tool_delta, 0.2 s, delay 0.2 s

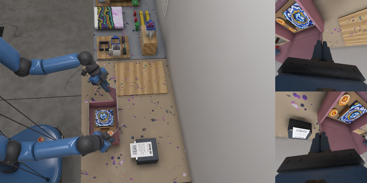R -48 1213 432, 43 81 40, -68 0 73, 6. L -80 1214 723, 50 81 -31, 53 -1 85, 6. Base. Camera 1372, 6 86 51, 100 -7 0

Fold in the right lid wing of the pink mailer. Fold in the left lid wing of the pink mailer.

R497520503525498534497 L496479503475499466497 B500500500
